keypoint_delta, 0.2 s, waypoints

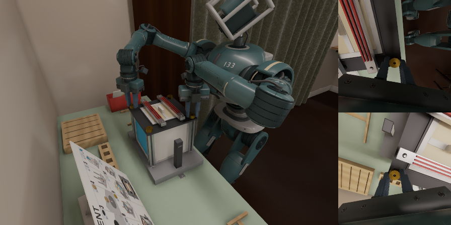R -164 424 732, -1 100 1, 88 1 -47, 25. L 92 424 654, 0 100 1, 99 0 12, 25. Base. Camera 626, 0 54 84, 100 0 0

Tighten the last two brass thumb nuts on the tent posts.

R500501499520499514481500490 L500500500491499478508499520 B500500500
